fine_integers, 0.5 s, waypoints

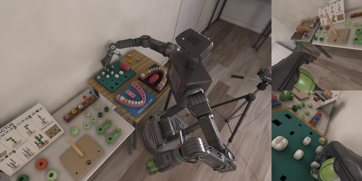R 542 -447 45, 0 1 -100, 79 61 1, 7, tips 15 31 124, 15 63 125, 6 43 74, -10 40 67, -22 39 60. L 334 486 327, 0 0 -100, -100 0 0, 96, tips 15 12 123, 21 -106 124, 4 -106 125, -13 -107 122, -28 -104 102. Base. Camera 487 647 1124, -12 -59 -80, -98 18 1
54189,-44696,4464,-13859,-28137,-165,707,1503,3102,12404,1528,6289,12518,626,4329,7422,-985,4022,6654,-2156,3885,6008,33441,48568,32748,22201,-22205,-17,9600,1503,1196,12309,2112,-10564,12424,401,-10618,12530,-1257,-10691,12154,-2816,-10435,10223,0,0,0

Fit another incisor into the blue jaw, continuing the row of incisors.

54186,-44713,4465,-13861,-28138,-162,0,1606,3946,12236,1654,5465,12365,626,4331,7124,-985,4022,6354,-2057,3885,5708,33430,48573,32745,22207,-22210,-7,9600,1502,1195,12310,2112,-10563,12425,401,-10617,12531,-1257,-10692,12153,-2816,-10435,10223,-1,0,2
